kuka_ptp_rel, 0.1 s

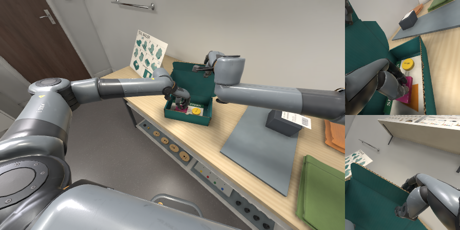R joints 86 59 -84 116 21 -63 104, 656 -14 1049, 52 18 -83, 85 -2 53, 39, tips 17 21 123, 26 76 125, 6 78 124, -16 83 121. L joints 67 61 -72 106 83 -44 -1, 593 76 847, 1 0 -100, -51 86 0, 6, tips 18 -35 123, 24 -57 124, 6 -58 125, -14 -59 121. Torso joints 566. Base. Camera 123 19 1318, 64 16 -76, 24 -97 0

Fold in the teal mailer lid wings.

R: PTP_REL {A1 0.92, A2 0.80, A3 1.28, A4 -1.65, A5 6.47, A6 2.92, A7 -3.09}
R: GRIP(40.0)
L: PTP_REL {A1 -0.02, A2 0.02, A3 0.01, A4 -0.02, A5 0.05, A6 0.02, A7 -0.07}
L: GRIP(10.6)
L: SET_thumb({thumb_x -1.3, thumb_y -0.2, thumb_z -0.9})
